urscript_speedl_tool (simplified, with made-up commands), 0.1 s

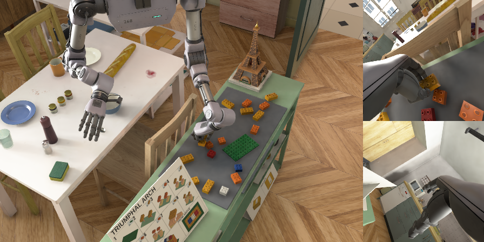R -366 1163 1043, -29 71 -64, 20 -61 -77, 96, tips 15 -12 123, 26 105 124, 5 106 125, -16 106 122, -40 102 103. L 65 1497 1308, 1 100 0, 95 0 -30, 25, tips 14 -27 124, 22 -67 125, 5 -67 125, -11 -40 60, -27 -38 55. Base. Camera 2356, -2 72 69, 100 3 0

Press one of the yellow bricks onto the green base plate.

right: speedl(in_tool([0.000, 0.000, 0.000, 0.00, 0.00, 0.00]), a=5)
right: rq_move(0)
right: set_thumb([0.000, 0.000, 0.000])
right: set_index([0.000, 0.000, 0.000])
right: set_middle([0.000, 0.000, 0.000])
right: set_ring([0.000, 0.000, 0.000])
right: set_little([0.000, 0.000, 0.000])
left: speedl(in_tool([-0.002, 0.122, -0.027, -0.01, 0.02, -0.66]), a=5)
left: rq_move(228)
left: set_thumb([0.000, 0.000, 0.000])
left: set_index([0.000, 0.000, 0.000])
left: set_middle([0.000, 0.000, 0.000])
left: set_ring([0.000, 0.000, 0.000])
left: set_little([0.000, 0.000, 0.000])
set_base([0.000, 0.000, 0.00])
